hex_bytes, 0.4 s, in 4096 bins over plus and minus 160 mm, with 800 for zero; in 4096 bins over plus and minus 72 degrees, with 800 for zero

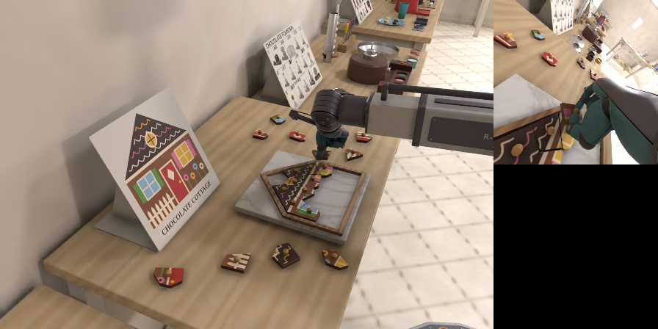R 243 656 1050, -3 100 0, 48 1 88, 0, tips 18 36 104, 19 58 104, 7 32 70, -8 29 65, -17 31 57. Base. Camera 721, 2 55 83, 100 -4 0

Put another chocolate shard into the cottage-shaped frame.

56B8118AA7FA806A10FFB800800800800800800800800800800800800800800800800800800
